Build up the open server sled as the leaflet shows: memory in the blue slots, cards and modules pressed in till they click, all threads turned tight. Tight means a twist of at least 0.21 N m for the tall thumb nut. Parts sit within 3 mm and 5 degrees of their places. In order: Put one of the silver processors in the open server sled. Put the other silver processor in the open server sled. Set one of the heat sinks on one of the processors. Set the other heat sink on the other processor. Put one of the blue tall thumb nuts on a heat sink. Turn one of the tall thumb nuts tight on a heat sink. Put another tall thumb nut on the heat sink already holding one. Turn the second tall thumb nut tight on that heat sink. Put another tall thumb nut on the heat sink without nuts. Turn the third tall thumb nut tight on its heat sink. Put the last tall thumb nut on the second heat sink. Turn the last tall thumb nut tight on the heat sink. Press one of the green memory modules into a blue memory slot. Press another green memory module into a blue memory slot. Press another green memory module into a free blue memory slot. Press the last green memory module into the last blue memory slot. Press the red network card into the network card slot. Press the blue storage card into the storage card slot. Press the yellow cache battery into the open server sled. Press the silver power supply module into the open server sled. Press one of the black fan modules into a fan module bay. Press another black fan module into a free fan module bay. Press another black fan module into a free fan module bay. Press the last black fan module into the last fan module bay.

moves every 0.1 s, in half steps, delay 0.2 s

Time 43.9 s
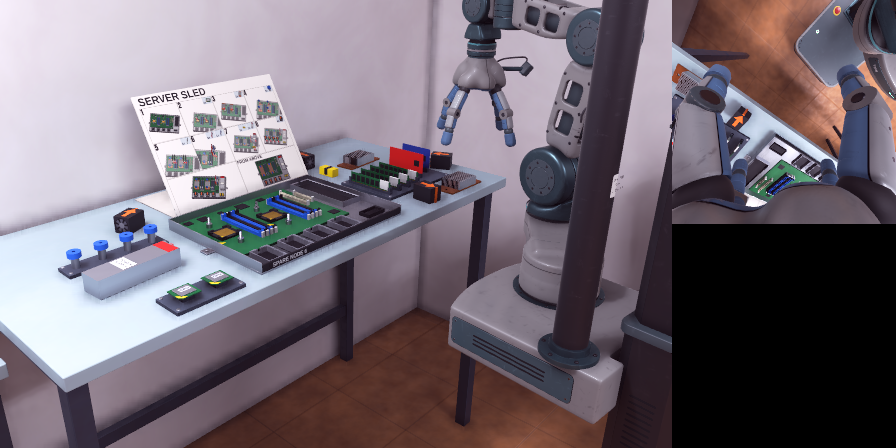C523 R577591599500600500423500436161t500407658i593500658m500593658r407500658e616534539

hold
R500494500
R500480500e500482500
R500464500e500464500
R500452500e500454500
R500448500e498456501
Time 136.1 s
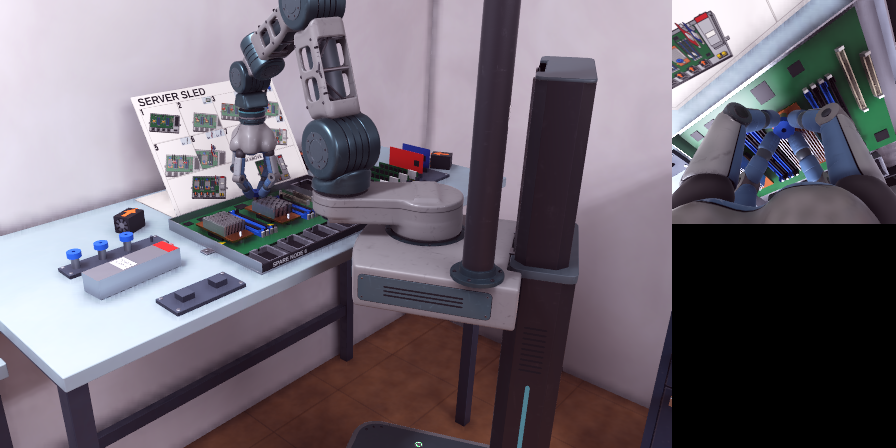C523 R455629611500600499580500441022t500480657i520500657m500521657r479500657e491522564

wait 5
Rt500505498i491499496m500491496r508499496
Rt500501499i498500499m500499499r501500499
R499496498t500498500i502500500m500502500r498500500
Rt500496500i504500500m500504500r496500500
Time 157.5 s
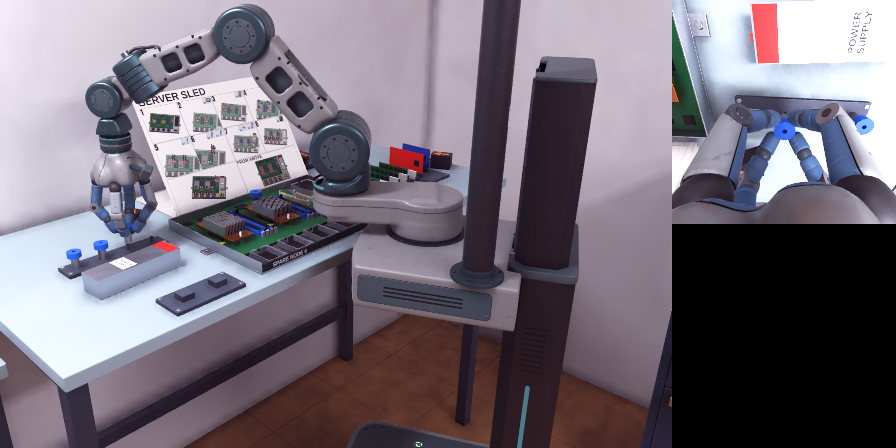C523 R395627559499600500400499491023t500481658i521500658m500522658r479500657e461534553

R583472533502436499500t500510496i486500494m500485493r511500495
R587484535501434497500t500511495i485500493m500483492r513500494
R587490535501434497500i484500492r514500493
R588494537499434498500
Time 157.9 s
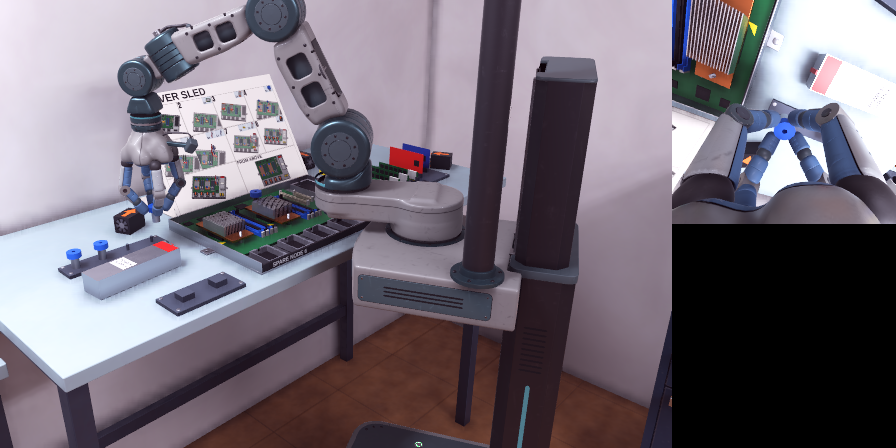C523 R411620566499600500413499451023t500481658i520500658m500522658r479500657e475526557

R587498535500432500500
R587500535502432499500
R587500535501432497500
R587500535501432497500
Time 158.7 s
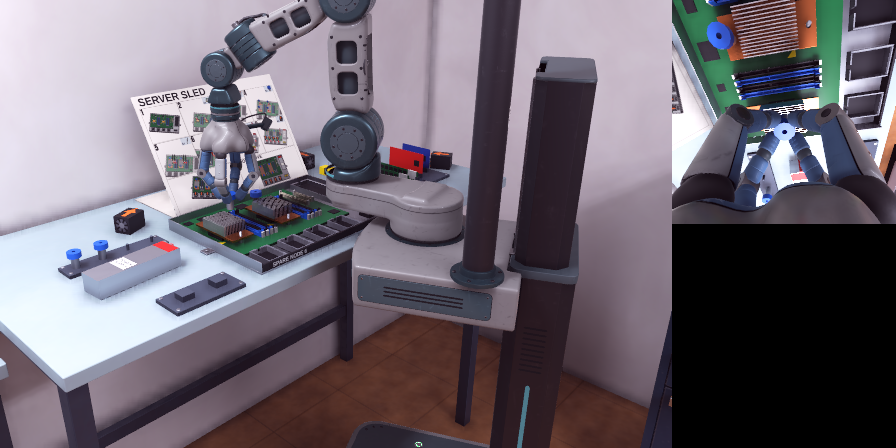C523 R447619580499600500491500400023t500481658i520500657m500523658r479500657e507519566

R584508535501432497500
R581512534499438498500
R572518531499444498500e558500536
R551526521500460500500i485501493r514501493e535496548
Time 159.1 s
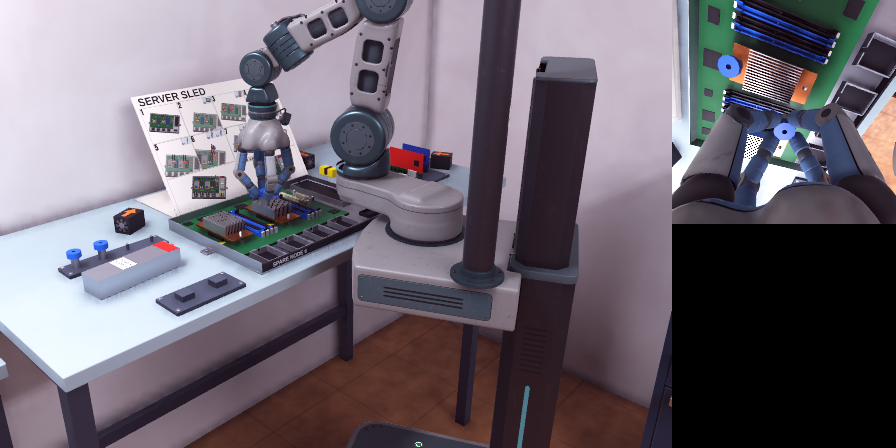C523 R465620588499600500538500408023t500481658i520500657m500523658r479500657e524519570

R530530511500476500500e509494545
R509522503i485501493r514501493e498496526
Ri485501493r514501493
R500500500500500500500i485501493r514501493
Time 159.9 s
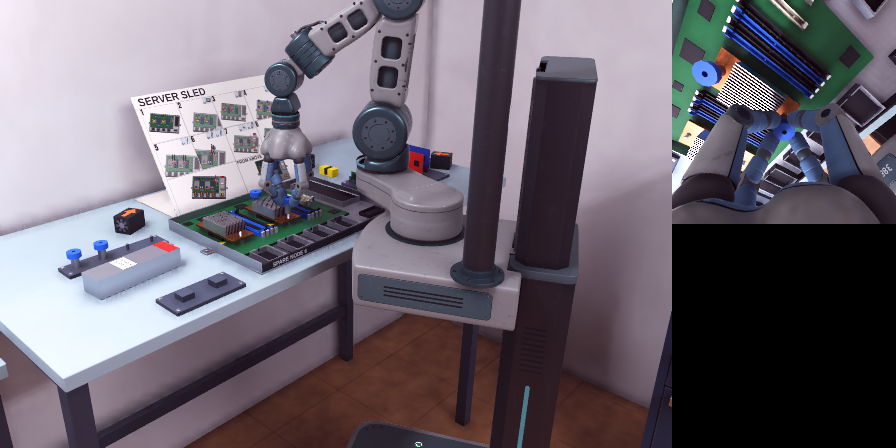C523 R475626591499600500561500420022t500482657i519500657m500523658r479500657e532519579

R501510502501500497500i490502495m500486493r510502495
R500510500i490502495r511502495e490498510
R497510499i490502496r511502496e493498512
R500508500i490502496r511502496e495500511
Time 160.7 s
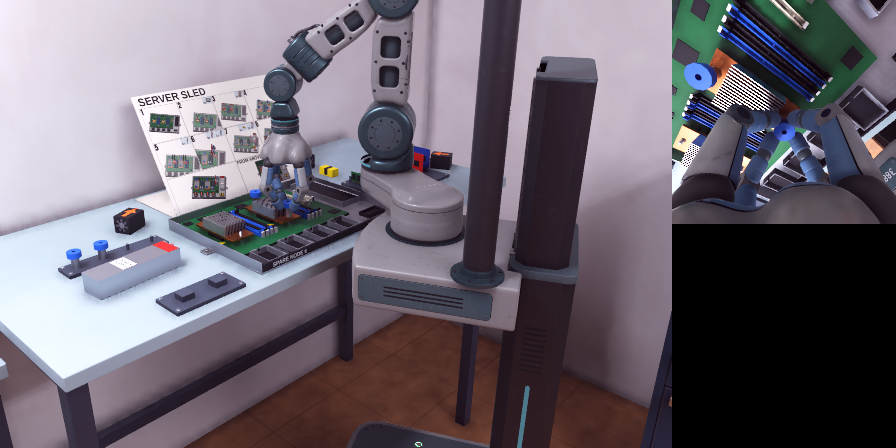C523 R475629592500600500560500420022t500481658i520500657m500522657r479500657e530518581

Ri486502493r514502493
Ri486503493r514502493
Ri487503493r514503493
Ri487503493r514503493
R501500497500508500500t500509496i486503493m499482492r515503493
R501500497500546500500t500506497i491502496m499487494r510502495e503498508
R499500498500586500500i490503496m499486494r511503495e504500517
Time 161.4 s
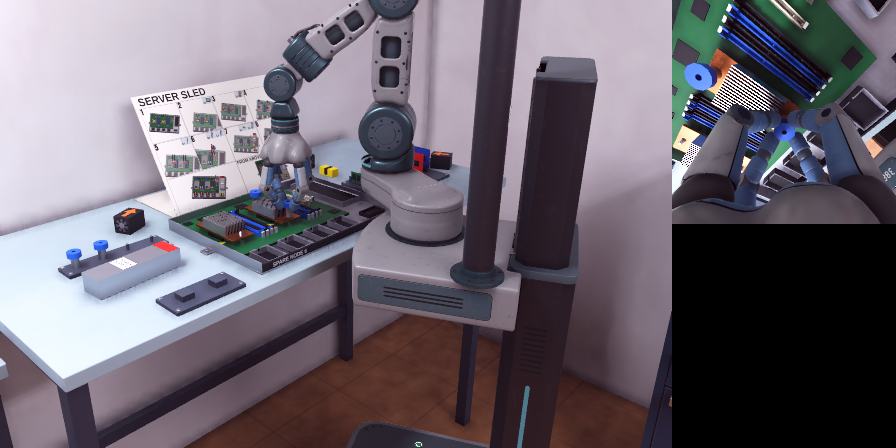C523 R475629592501600500560500420022t500482658i520500657m500523657r479500656e530518581

R500500500501610502500t500508497i488503495m499484493r512503495e505500521
R499500498501616502500t500509496i486503493m499482491r514503493
R499500498500616500500i485503493m499481491r515503493e503502512
R497500499498614501500i486503493m499482491r515503493
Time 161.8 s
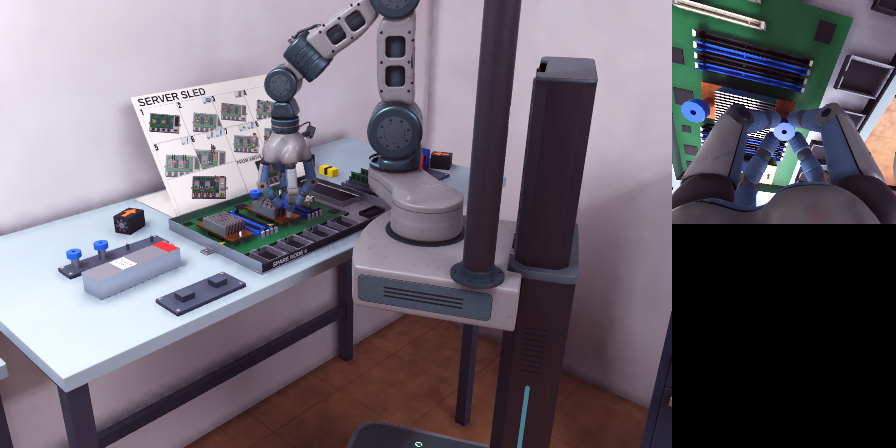C523 R475629592501600500514500401022t500481658i520500657m500522657r479500656e531519584

R498500501499614503500i485503493m499482491r514503493
R498500501500616500500i485503493m499483492r514503493
R498500501500616500500i485503493m499483492r514503493
R497500502500616500500i485503493m499482492r514503494
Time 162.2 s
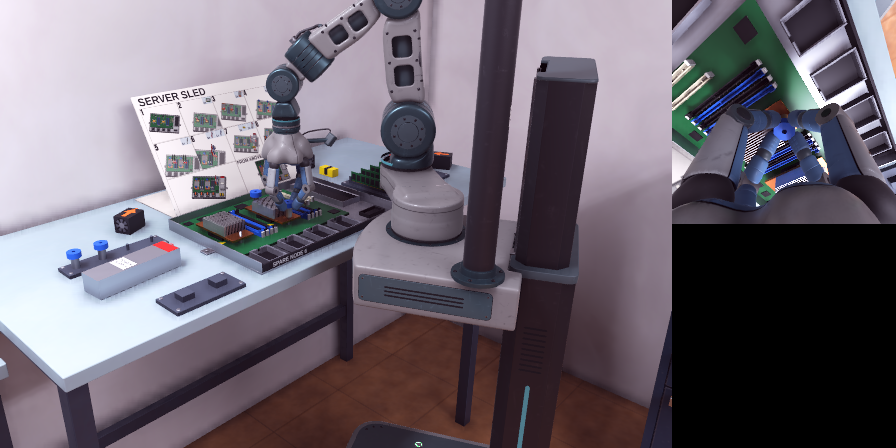C523 R475629591500600500437500423022t500481658i520500657m500522657r479500656e531519585

R497500502500616500500i485503493m499482492r514503494e501502504
R497500502500616500500i485503493r514503494
R499498503501616502500i486503493r514503493
R499500503501616502500i485503493r513503493
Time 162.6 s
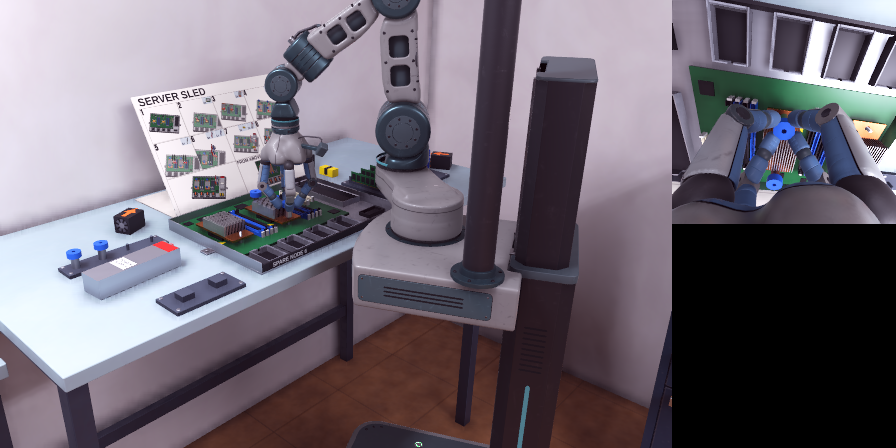C523 R475629591501600500400501495021t500481658i520500657m500521657r479500656e531519585

R499500503501616502500i485503493r513503493
R499500503500616500500i485503493m499484492r513503493
R499500503500616500500i485503493r513503494e499502506
R499500503500616500500i485503493r514503493
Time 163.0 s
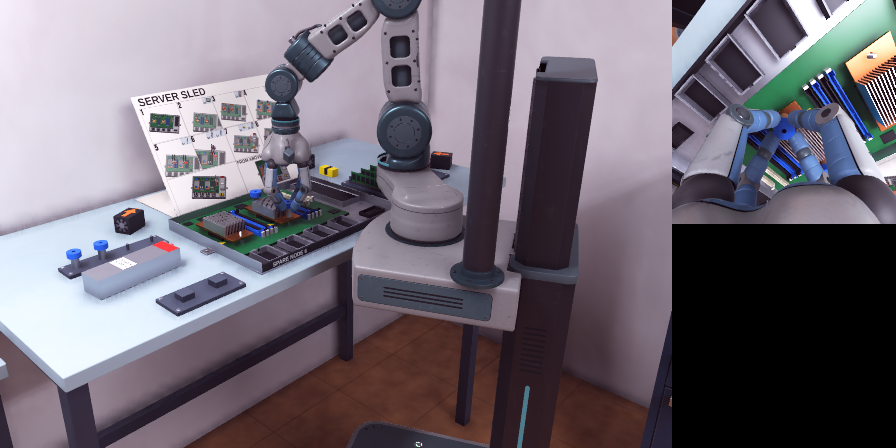C523 R475629591500600500428500570021t500481658i520500657m500521657r480500656e531519585

R501498504501616502500i486503493r514503493
R499500503500616500500i485503493r514502494
R501500504500616500500i486503493r514502493
R502498503500614500500i486502493r514502493
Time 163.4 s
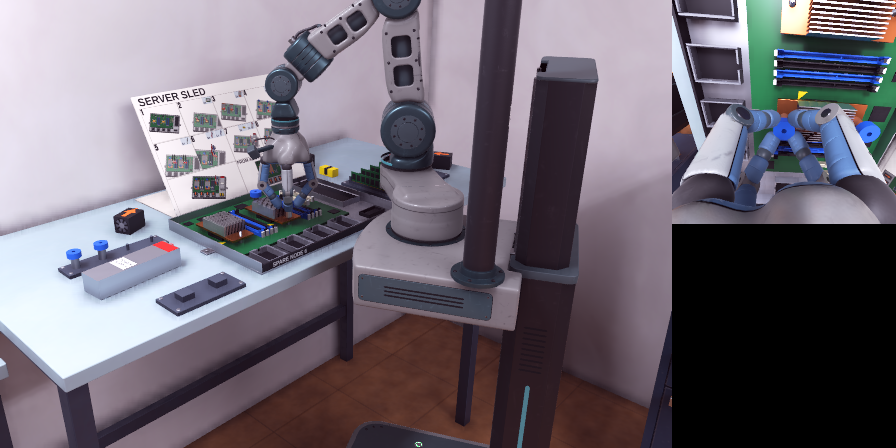C523 R475629591500600500503500600021t500481658i520500657m500521657r479500656e531519585

R501498502502616499500i486502493r514502493e503502505
R501500502502612499500i486502493r514502493
R501498502500594500500t500510495i486502493r514502493
R501500502500576500500i486502493r514502493
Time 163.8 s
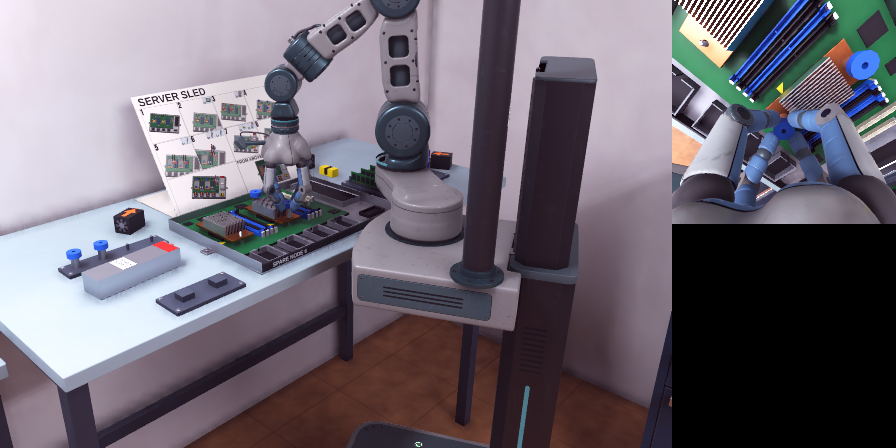C523 R475629591500600500575500566021t500481658i520500657m500521657r479500656e531519585

R501498502500564500500i486502493r514502493
R501498502500552500500t500510496i486502493r514502493e497498488
R501498502500530500500i486502493r514502493
Ri486502493r514502493
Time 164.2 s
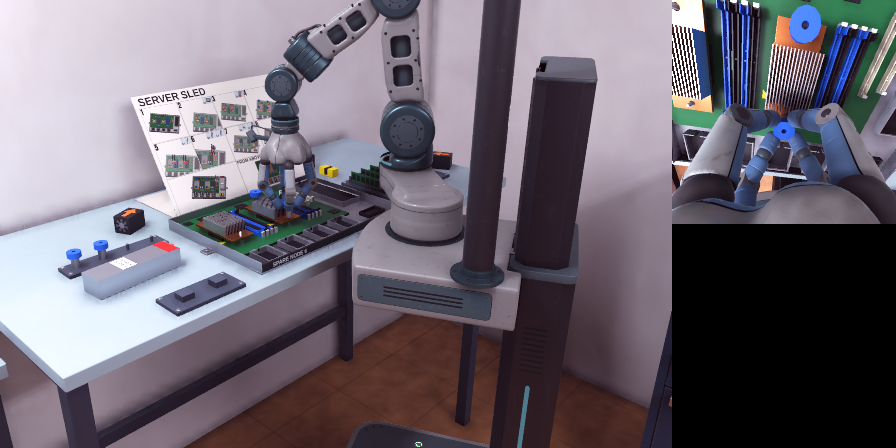C523 R475629591500600500599500512021t500481658i520500657m500521657r479500657e531519585

Rt500509496i487502494m499485493r513502494
Rt500510495i486502493m499484492r514502493
R500500500500500500500i486502493r514502493
Ri486502493m499484492r514502493
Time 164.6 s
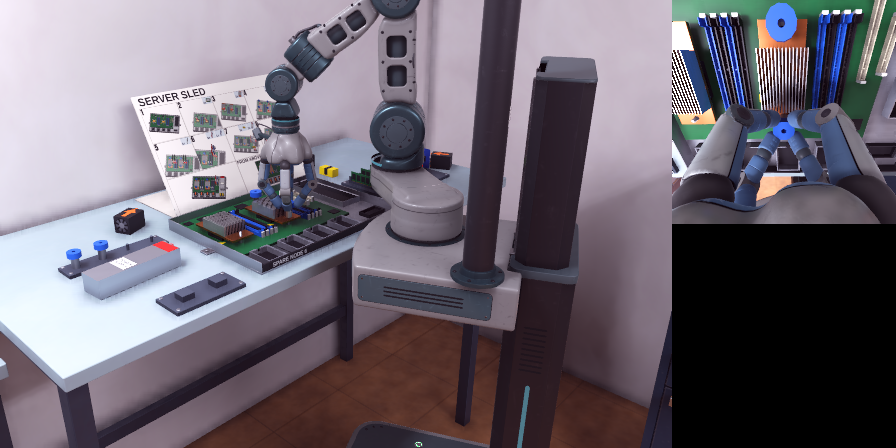C523 R475629591500600500600500499021t500481658i520500657m500521657r479500657e531518584

Ri486502493m499484492r514502493
Ri486502493m499484492r514502493
Rt500510496i487502494r513502494
Rt500505498i494501497m500493497r506501497
Rt500499500i501500500m500501500r499500500
Rt500498500i502500500m500502500r498500500
Rt500496500i504500500m500504500r496500500
Rt500493500i506500500m500506500r494500500
Rt500494499m500505500r494500500
Ri503500500m500502500r498500501
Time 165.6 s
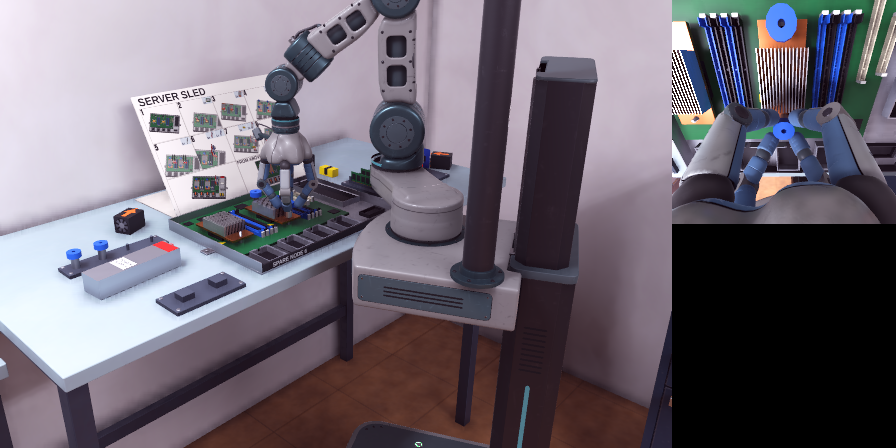C523 R475629591500600500600500499027t500478658i522500657m500523657r477500657e531518584

Rt500499500
R500500500502470499500
R500500500502426499500t500501500r501500500
R500498500500394500500
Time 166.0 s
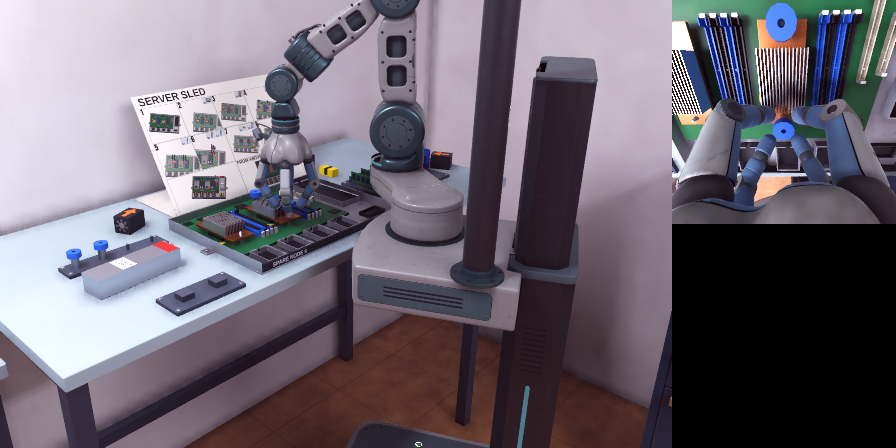C523 R475629591500600500600500499036t500472657i527500657m500527657r472500657e531518584

R501498502500384500500
R500500500500382500500
R500500500500382500500
R500500500500384500500
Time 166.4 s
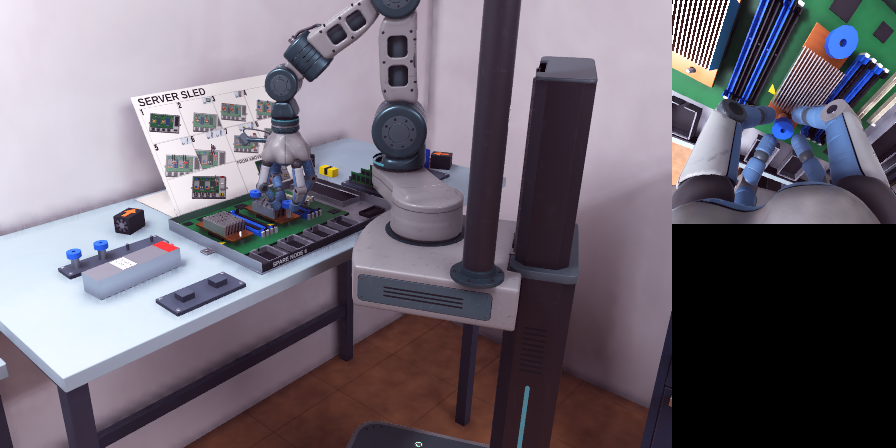C523 R475628592500600500580500560035t500473657i527500657m500527657r473500658e531518584

R500500500500384500500
R500500500499382498500
R500500500499382498500
R500500500500384500500
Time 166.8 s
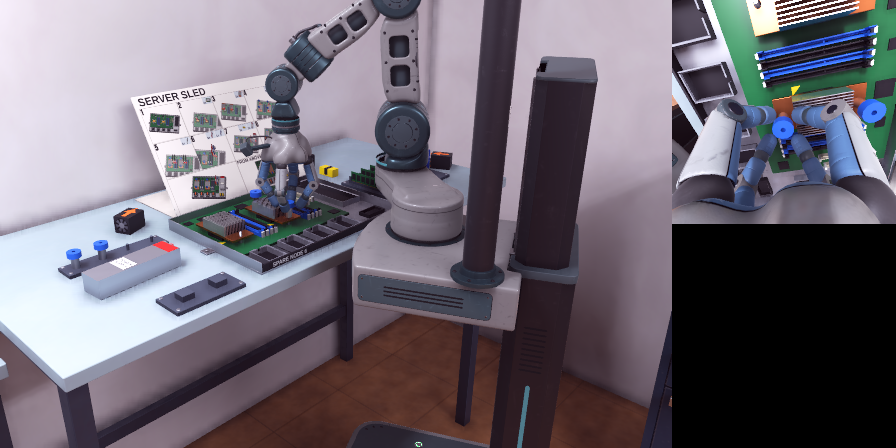C523 R475629591500600500508500600035t500473657i527500657m500527657r473500658e531519585

R500500500500384500500
R500500500500382500500
R500500500500382500500
R500500500500384500500
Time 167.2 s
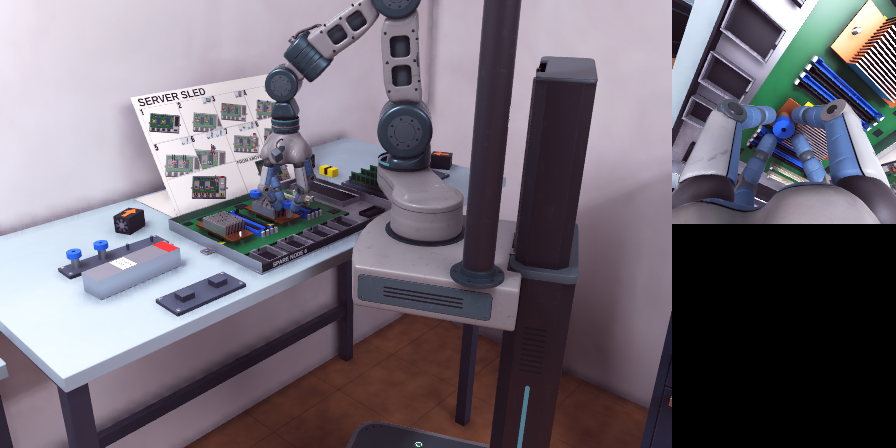C523 R475629591500600500431500573035t500473657i527500657m500527657r473500658e531519585

R500500500500384500500
R500500500500382500500
R500500500500382500500
R500500500500384500500
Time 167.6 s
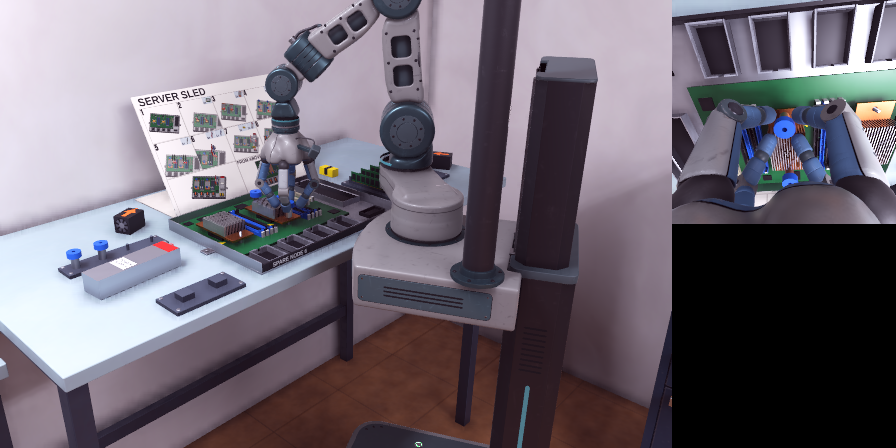C523 R475629592500600500400500497035t500473657i527500657m500527657r473500658e531519585

R500500500500384500500
R500500500502382499500
R500500500502382499500
R500500500500384500500
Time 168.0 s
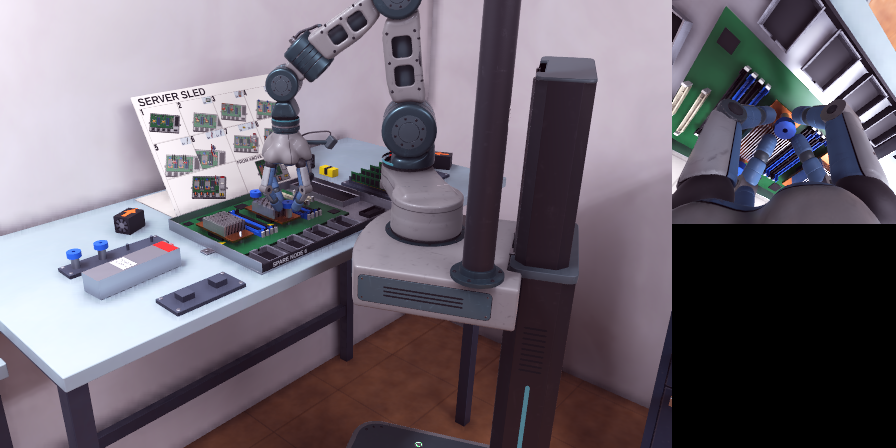C523 R475629592500600500436500423035t500473657i527500657m500527657r473500658e531519585

R500498500500384500500
R500498500500382500500
R500500500500382500500t500501500i499500500m500499500r501500500
R500500500500384500500t500505500i495500500m500495500r505500500
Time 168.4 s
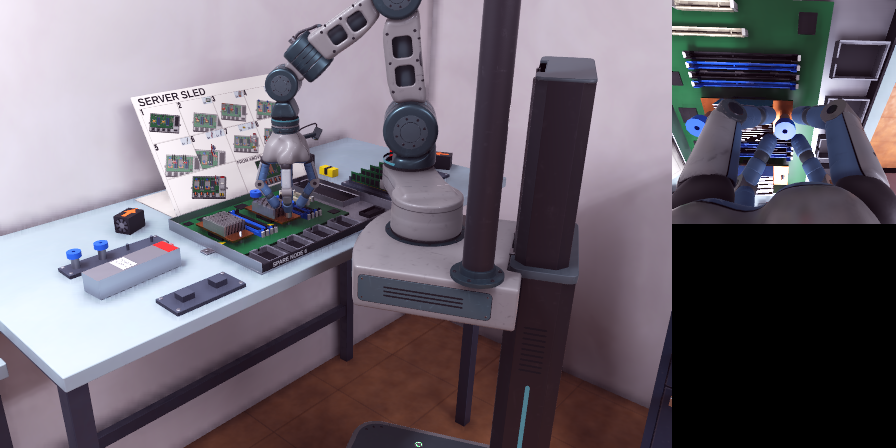C523 R475629592500600500514500401035t500473657i527500657m500527657r473500658e531519585

R500500500500384500500
R500500500500442500500t500505500i495500500m500495500r505500500
R500500500500530500500t500505500i495500500m500495500r501500500
R500500500500594500500t500505500i495500500m500499500e505504504
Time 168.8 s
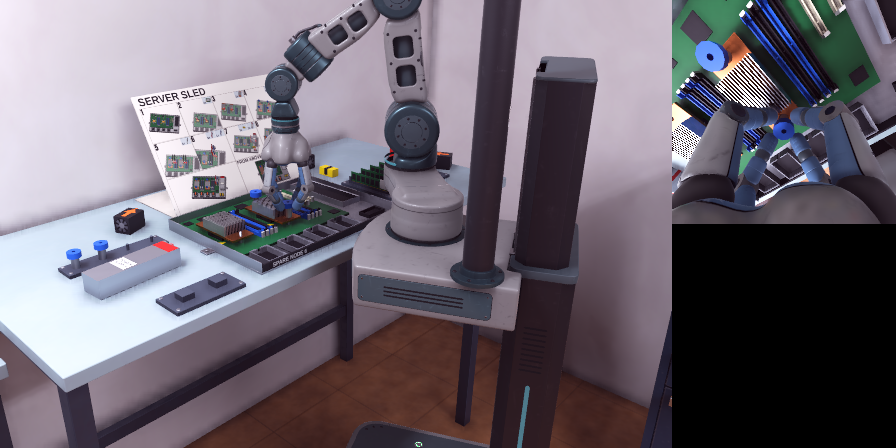C523 R475628592500600500583500445029t500477657i523500658m500524658r476500658e531519586

R500500500500614500500t500502499i497500498m500496498r505500498
R502500499500618500500t500504497i491500495m500489495r510500496
R499500498500618500500t500507495i487500493m500484492r516500493
R497500499500616500500t500509495i487500493m500484492r516500492
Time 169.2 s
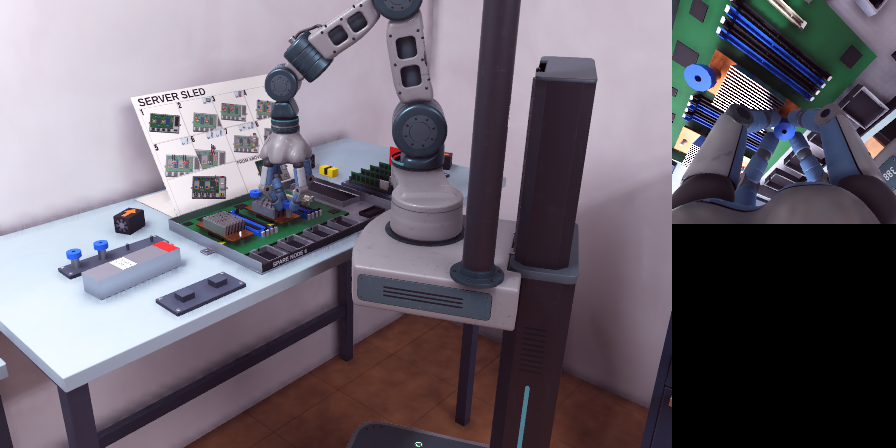C523 R475628592500600500551500414024t500480658i520500658m500523658r477500658e532520586

R498498501501616502500m500485493r515500493
R498498501500616500500
R498498501500618500500
R498498501500618500500
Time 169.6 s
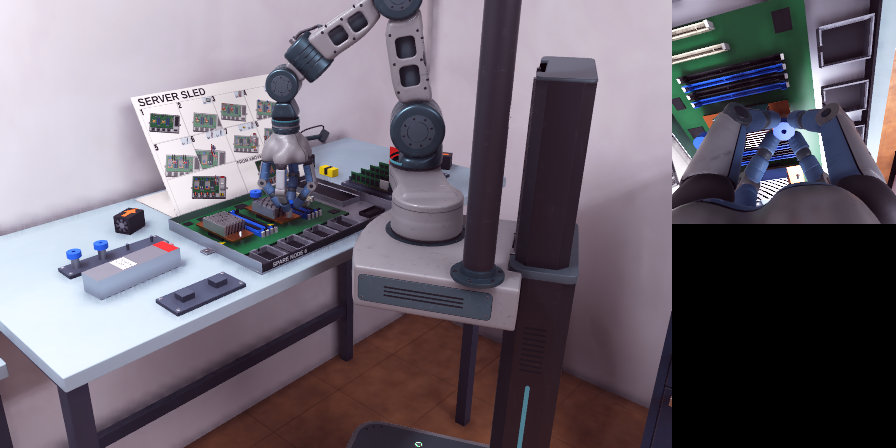C523 R475629591500600500470500405021t500481656i519500657m500521657r479500657e532519586

R498498501500616500500
R497498502500616500500
R498498504502618499500
R498498504502618499500
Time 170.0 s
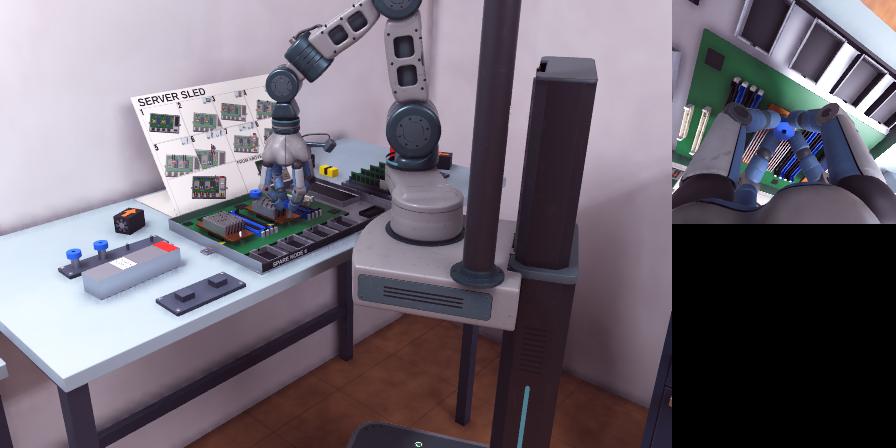C523 R475629591500600500409500459021t500481656i519500656m500521657r479500657e531519586

R499498503500616500500
R499498503501616502500
R499498503501618502500e504502502
R501498504500618500500
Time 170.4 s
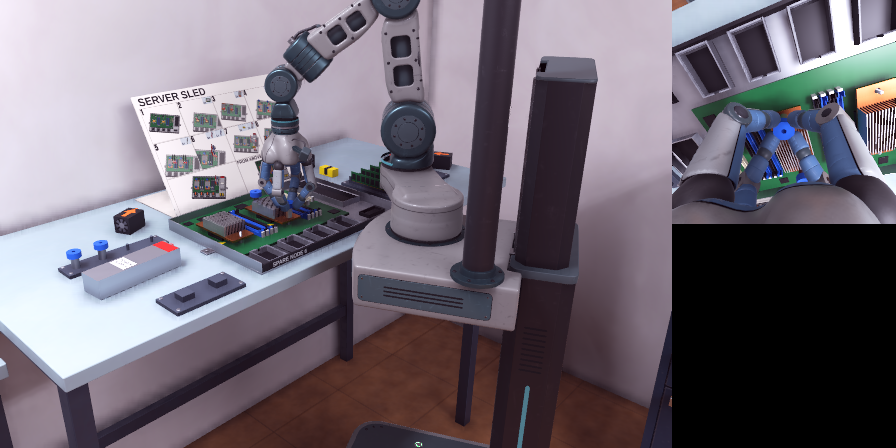C523 R475629591501600500408501540021t500481656i519500656m500520657r479500657e531519585

R501498504500616500500
R501498504500616500500
R501498504500618500500
R502498503500618500500
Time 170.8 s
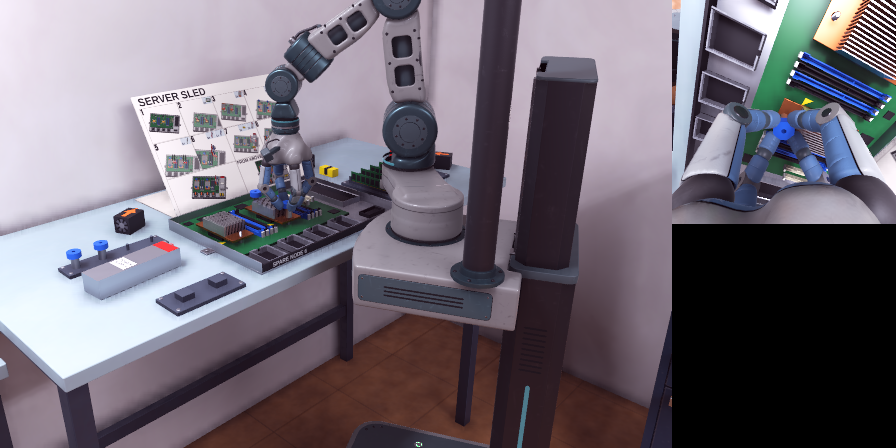C523 R475629591500600500468500595021t500480656i519500656m500520657r479500657e531519585

R502498503500618500500
R502498503500616500500
R501498502502616499500
R501498502502618499500e504502502
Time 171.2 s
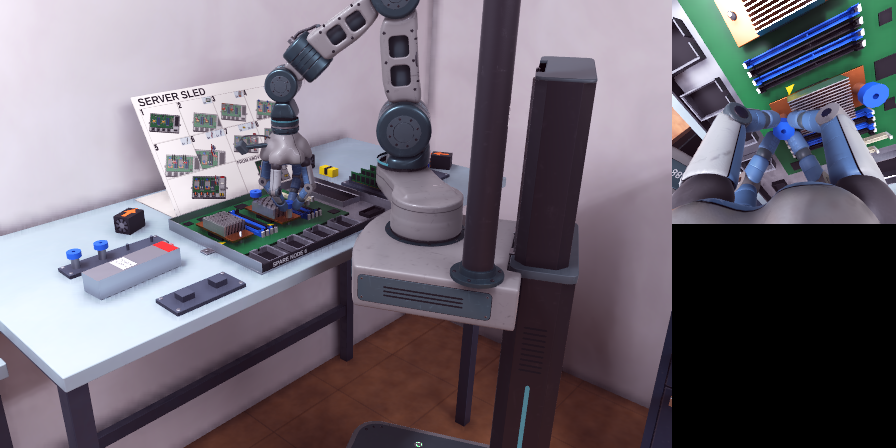C523 R475629591500600500549500587021t500480656i519500656m500520657r479500657e531519585

R501496502500618500500
R503496501501588502500
R501498502500542500500
hold
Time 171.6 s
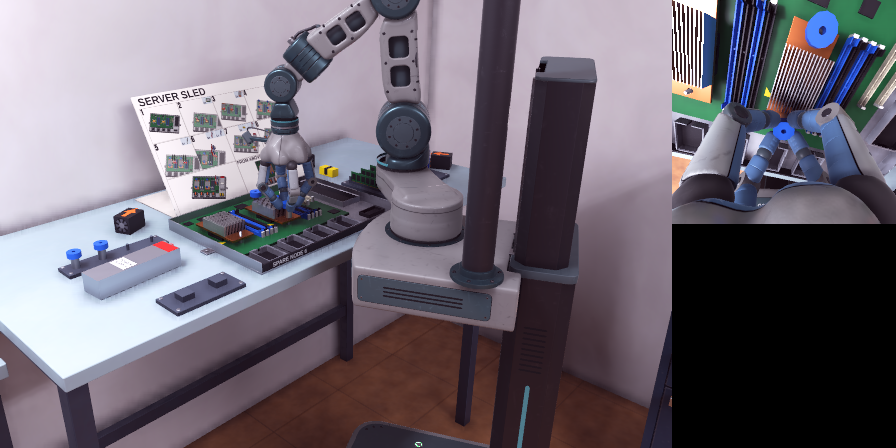C523 R475629591500600500598500522021t500480656i519500656m500520657r479500657e531519585

Rt500508497m501486493
Rm501486493
Rt500505498i491500496m501490495r511500495
Rt500502499i497500499m500497499r503500499
Rt500499500i501500500m500501500r499500500
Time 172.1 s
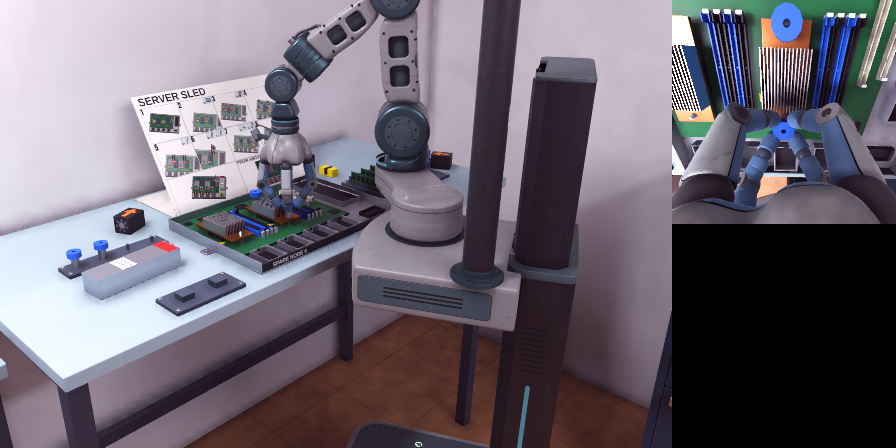C523 R475629591500600500600500504023t500480657i519500657m500521657r478500658e531519585

Rt500497500i503500500m500503500r497500500
Rt500496500i504500500m500504500r496500500
hold
Ri503500500m500503500
Rt500498500i503500500
R499500498500490500500
R499500498500450500500t500498500i502500500m500501500
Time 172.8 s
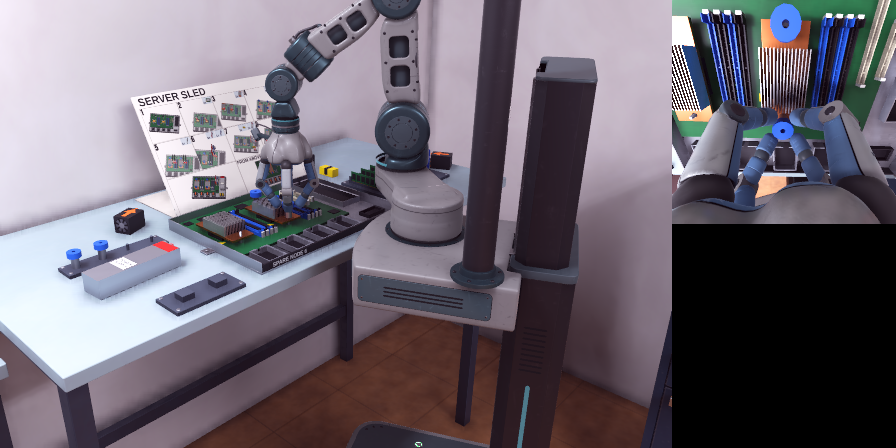C523 R475629592500600500600500504031t500476657i523500657m500525657r474500658e531519585

R500500500500408500500
R500500500500386500500i501500501r499500500
R500500500500382500500
R500500500500382500500
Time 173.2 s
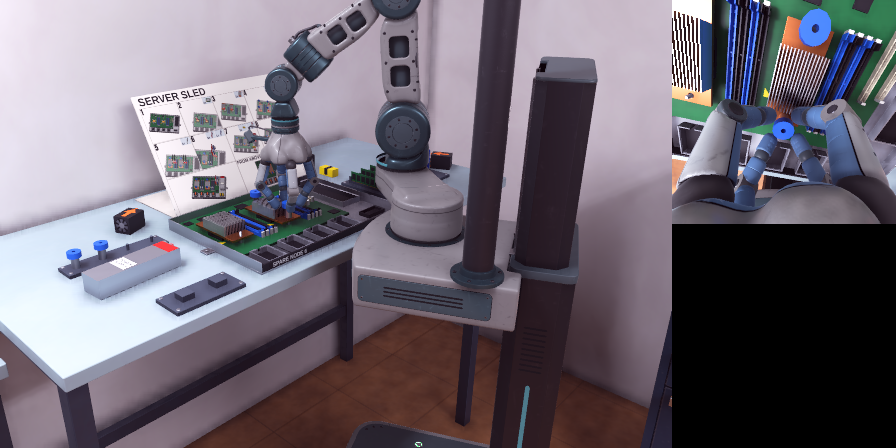C523 R475629592500600500593500536034t500474657i526500657m500526657r474500658e531519585

R500498500500384500500
R500498500500384500500
R500500500500384500500
R500500500500382500500
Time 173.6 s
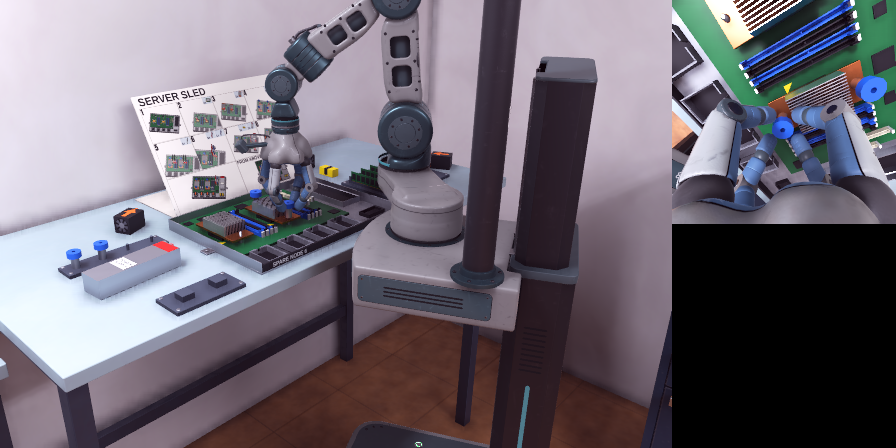C523 R475629592500600500535500594035t500473657i527500658m500527657r473500658e531519585

R500500500500382500500
R500500500500382500500
R500500500499384498500
R500500500499384498500
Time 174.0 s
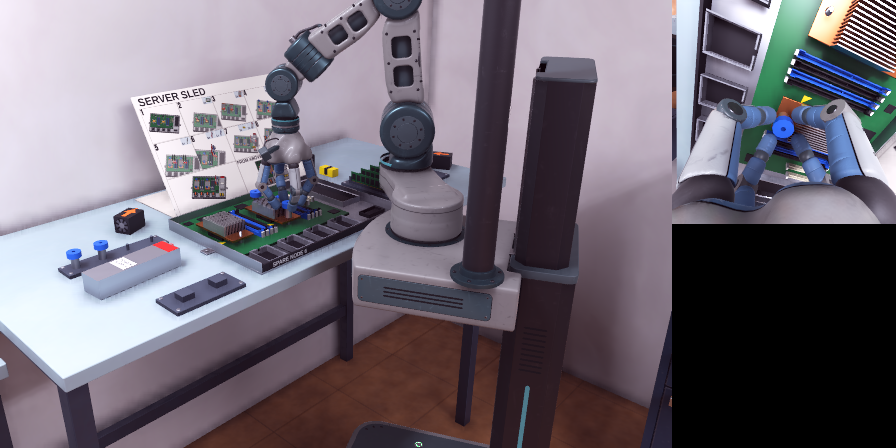C523 R475628592500600500453500588035t500473657i527500658m500527657r473500658e532519585

R500500500500382500500
R500500500500382500500
R500500500500384500500
R500500500500384500500
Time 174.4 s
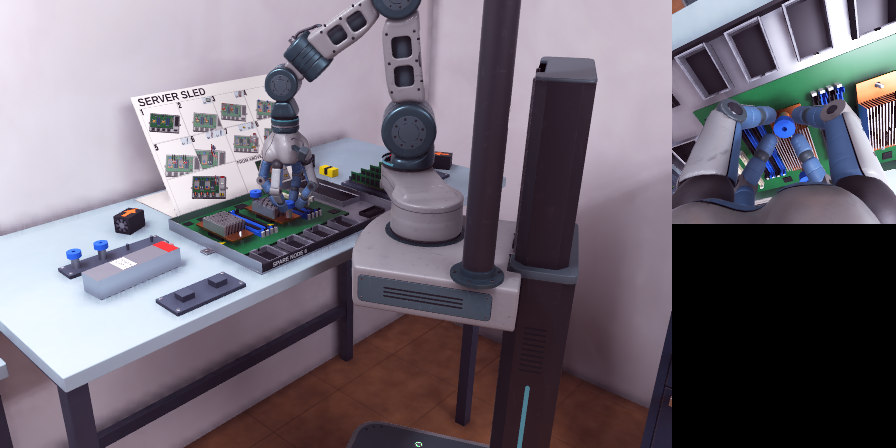C523 R475629592500600500403500524035t500473657i527500658m500527657r473500658e531519585

R500500500500382500500
R500500500500382500500
R500500500500384500500
R500500500500384500500
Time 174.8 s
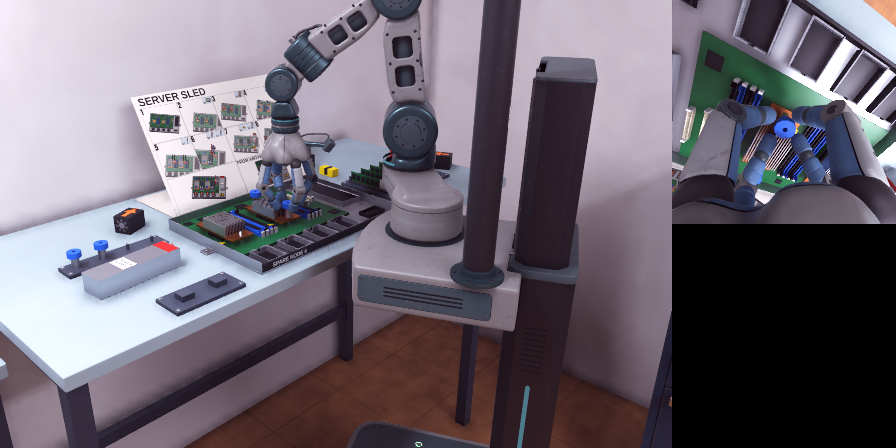C523 R475629592500600500417500443035t500473657i527500658m500527657r473500658e531519586

R500500500500384500500
R500500500500382500500
R500500500500382500500
R500500500500382500500
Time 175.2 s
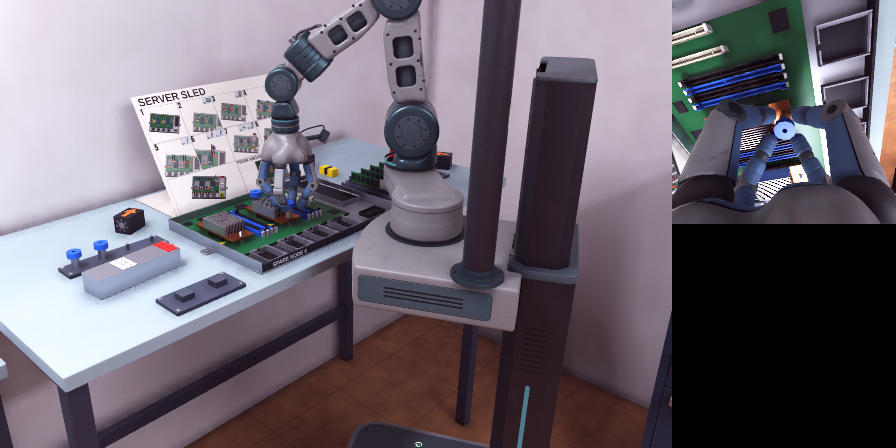C523 R475629592501600500487500401035t500473657i527500658m500527657r473500658e531519586

R500500500500384500500t500504501i495500500m500495500r506500500
R500500500500384500500
R500498500500404500500t500504500i494500500m500495500r506500500
R500498500500484500500t500506500i494500500m500495500r506500500
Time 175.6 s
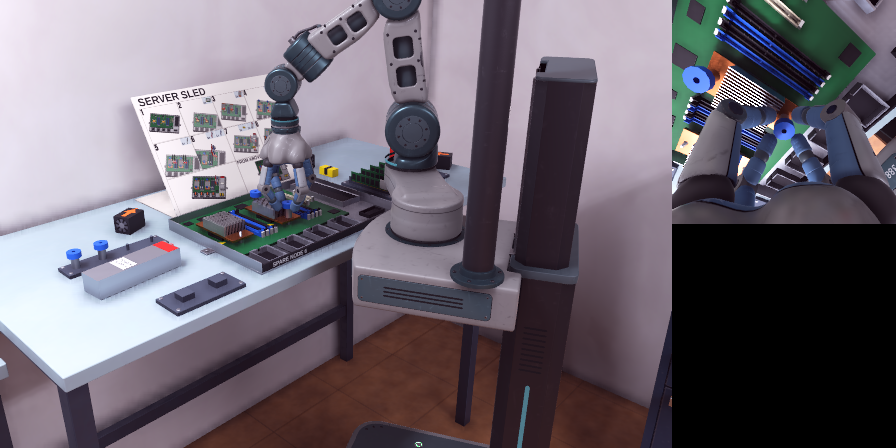C523 R475629592501600500565500424033t500474657i526500658m500526657r474500658e531519586

R500500500500568500500t500506500i494500500m500499500r501500499
R500500500501610502500t500505500i499500500m500500499
R500500500501616502500t500502498i495500497m500494497r508500496
R500500500500616500500t500505496i489500494m500487494r515500494e503504505
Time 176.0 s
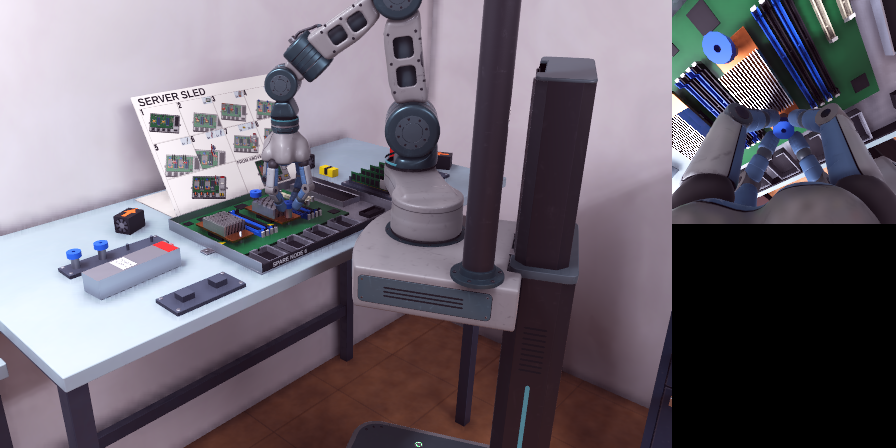C523 R475628591501600500577500436024t500480658i520500658m500522658r478500659e531519586

R500500500500616500500t500509495i483500491m500481492r519500492
R502500499500618500500m500483492r517500492
R500500500500618500500t500508496
R500498500500616500500
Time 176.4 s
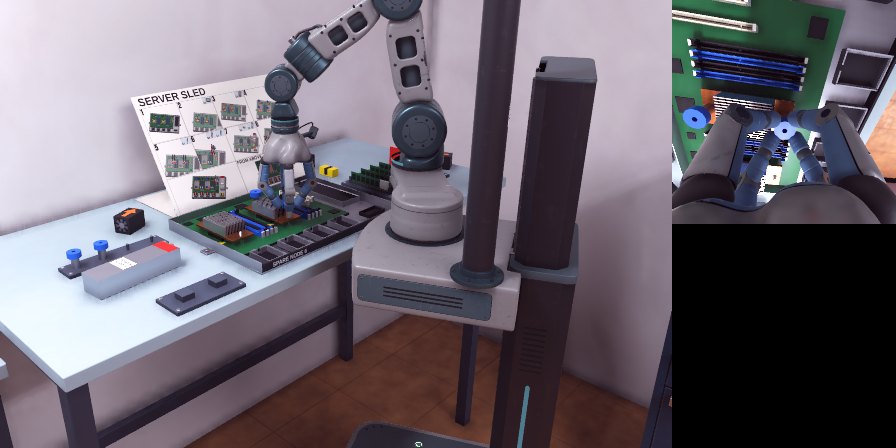C523 R475629592500600500505500400022t500481657i520500658m500521657r480500658e532520586

R498500501501616502500
R498500501500616500500r516501492
R498498501500616500500
R498498501500618500500
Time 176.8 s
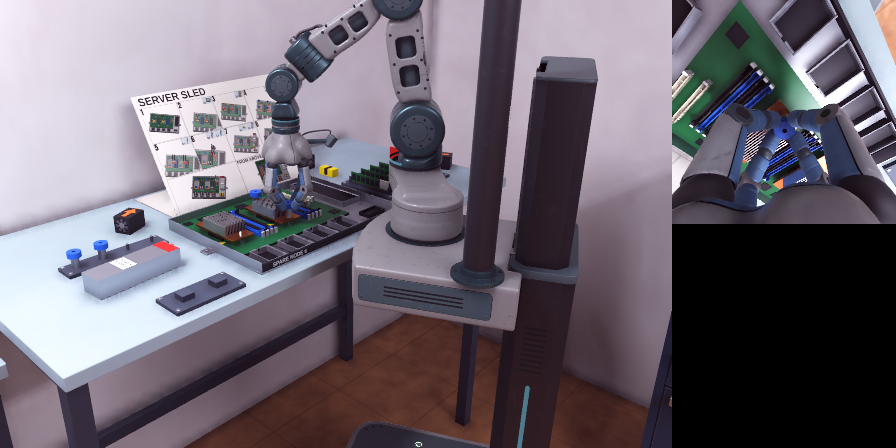C523 R475629591500600500429501430021t500481657i520500658m500521657r480500657e532519586

R498498501500618500500
R497498502501616502500
R497498502501616502500
R498498504500618500500
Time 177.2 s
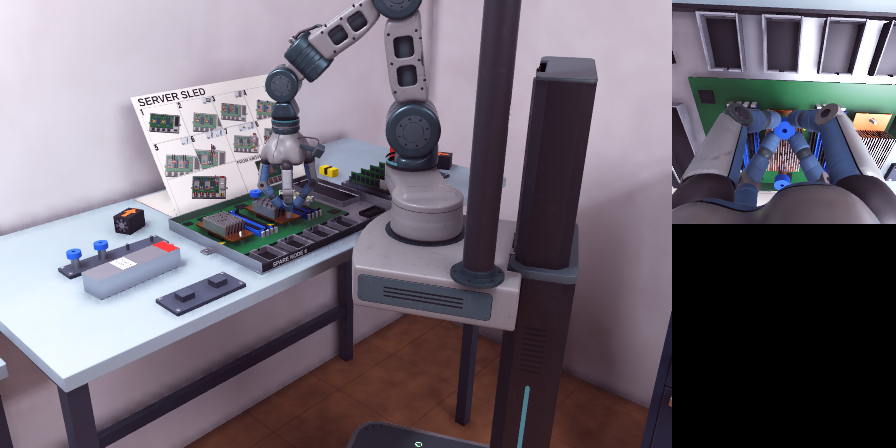C523 R475629591501600500400501506021t500481657i520500658m500521657r480500657e531519586

R498498504500618500500
R498498504500616500500i484501492r516501493
R499498503501616502500
R499498503501618502500i484501492r516501493e504502502
